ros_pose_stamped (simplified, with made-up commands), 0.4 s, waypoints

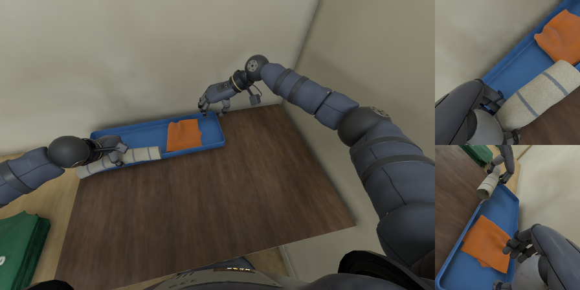R 617 -31 140, 14 15 -98, -5 99 14, 42, tips 15 18 124, 21 75 125, 4 76 125, -13 76 122, -27 78 109. L 481 296 80, 0 0 -100, -100 -3 0, 18, tips 16 -26 125, 21 -61 126, 4 -58 125, -13 -60 121, -28 -56 110. Base. Head -5 53. Camera 123 -6 605, 60 -5 -80, -8 -100 0
right_pose: {position: {x: 0.6170, y: -0.0315, z: 0.1399}, orientation: {x: -0.021, y: 0.995, z: 0.074, w: 0.070}}
right_gripper: {position: 0.0423}
right_thumb: {thumb_x: 0.0147, thumb_y: 0.0182, thumb_z: 0.1242}
right_index: {index_x: 0.0210, index_y: 0.0753, index_z: 0.1253}
right_middle: {middle_x: 0.0039, middle_y: 0.0757, middle_z: 0.1248}
right_ring: {ring_x: -0.0128, ring_y: 0.0757, ring_z: 0.1218}
right_little: {little_x: -0.0274, little_y: 0.0778, little_z: 0.1095}
left_pose: {position: {x: 0.4809, y: 0.2963, z: 0.0800}, orientation: {x: 0.718, y: -0.696, z: -0.001, w: 0.000}}
left_gripper: {position: 0.0183}
left_thumb: {thumb_x: 0.0159, thumb_y: -0.0263, thumb_z: 0.1246}
left_index: {index_x: 0.0210, index_y: -0.0609, index_z: 0.1256}
left_middle: {middle_x: 0.0040, middle_y: -0.0583, middle_z: 0.1253}
left_ring: {ring_x: -0.0130, ring_y: -0.0597, ring_z: 0.1212}
left_little: {little_x: -0.0280, little_y: -0.0563, little_z: 0.1096}
base: {forward: 0.0000, left: 0.0000, turn_left: 0.000}
head: {pan: -0.081, tilt: 0.931}

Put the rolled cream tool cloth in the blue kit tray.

right_pose: {position: {x: 0.6173, y: -0.0318, z: 0.1398}, orientation: {x: -0.021, y: 0.995, z: 0.074, w: 0.069}}
right_gripper: {position: 0.0421}
right_thumb: {thumb_x: 0.0148, thumb_y: 0.0180, thumb_z: 0.1242}
right_index: {index_x: 0.0209, index_y: 0.0754, index_z: 0.1253}
right_middle: {middle_x: 0.0039, middle_y: 0.0758, middle_z: 0.1247}
right_ring: {ring_x: -0.0127, ring_y: 0.0758, ring_z: 0.1218}
right_little: {little_x: -0.0274, little_y: 0.0780, little_z: 0.1094}
left_pose: {position: {x: 0.5318, y: 0.3065, z: 0.0617}, orientation: {x: 0.709, y: -0.705, z: 0.000, w: 0.000}}
left_gripper: {position: 0.0033}
left_thumb: {thumb_x: 0.0148, thumb_y: -0.0301, thumb_z: 0.1237}
left_index: {index_x: 0.0210, index_y: -0.0588, index_z: 0.1255}
left_middle: {middle_x: 0.0040, middle_y: -0.0584, middle_z: 0.1252}
left_ring: {ring_x: -0.0130, ring_y: -0.0593, ring_z: 0.1211}
left_little: {little_x: -0.0280, little_y: -0.0543, little_z: 0.1096}
base: {forward: 0.0001, left: 0.0000, turn_left: 0.000}
